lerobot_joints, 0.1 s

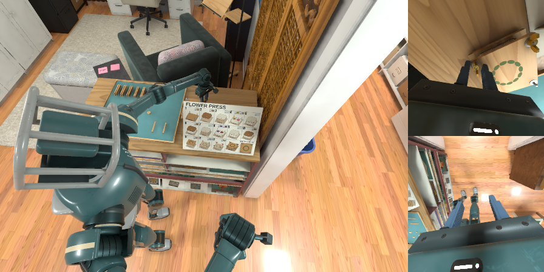R joints 133 51 -112 103 -62 96 49, 421 -245 1242, 0 0 -100, -1 -100 0, 58. L joints 48 54 -28 44 56 -89 101, 475 602 932, 0 0 -100, -84 -55 0, 26. Torso joints 497. Base. Camera 330 -289 1952, 9 51 -85, 99 -15 1
{"right_j1.pos": 132.7, "right_j2.pos": 50.6, "right_j3.pos": -112.2, "right_j4.pos": 102.9, "right_j5.pos": -62.1, "right_j6.pos": 95.8, "right_j7.pos": 49.2, "right_grip.pos": 53, "left_j1.pos": 47.5, "left_j2.pos": 53.6, "left_j3.pos": -28.4, "left_j4.pos": 44.2, "left_j5.pos": 56.3, "left_j6.pos": -89.0, "left_j7.pos": 100.7, "left_grip.pos": 24, "t1.pos": 497.0, "forward.pos": 0.0, "left.pos": 0.0, "turn_left.pos": 0.0}

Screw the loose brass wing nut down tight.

{"right_j1.pos": 132.7, "right_j2.pos": 50.6, "right_j3.pos": -112.2, "right_j4.pos": 102.8, "right_j5.pos": -62.0, "right_j6.pos": 95.9, "right_j7.pos": 49.1, "right_grip.pos": 53, "left_j1.pos": 49.0, "left_j2.pos": 54.8, "left_j3.pos": -33.0, "left_j4.pos": 44.0, "left_j5.pos": 59.8, "left_j6.pos": -88.0, "left_j7.pos": 76.6, "left_grip.pos": 18, "t1.pos": 496.1, "forward.pos": -0.2, "left.pos": -0.1, "turn_left.pos": 0.0}
